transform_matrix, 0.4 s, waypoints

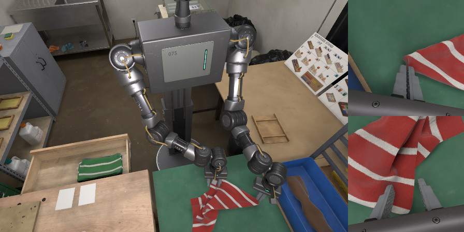R 480 56 862, 24 -7 -97, -27 -96 0, 45. L 605 245 882, 17 -14 -98, -64 -77 0, 2. Base. Camera 781 -190 1864, -62 11 -77, 22 97 -4
right matrix: 0.932 -0.272 0.239 0.480 -0.264 -0.962 -0.068 0.056 0.248 0.000 -0.969 0.862; gripper: 0.045
left matrix: 0.749 -0.641 0.170 0.605 -0.625 -0.768 -0.141 0.245 0.221 -0.001 -0.975 0.882; gripper: 0.002
base: 0.000 0.000 0.000

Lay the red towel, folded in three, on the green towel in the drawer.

right matrix: 0.933 -0.269 0.240 0.481 -0.260 -0.963 -0.070 0.060 0.251 0.003 -0.968 0.852; gripper: 0.031
left matrix: 0.748 -0.641 0.170 0.605 -0.625 -0.767 -0.142 0.244 0.221 0.000 -0.975 0.882; gripper: 0.000
base: 0.000 0.000 0.001
